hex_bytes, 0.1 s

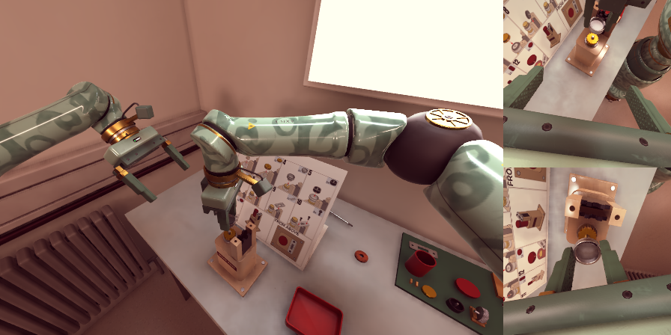R -55 354 283, 0 100 0, -26 0 -97, 34. L -195 283 339, 61 76 -21, -32 0 -95, 110. Base. Camera 543, 0 59 81, 100 0 0

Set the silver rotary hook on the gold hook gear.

806809819800800800C8D800800800800800800000800800800
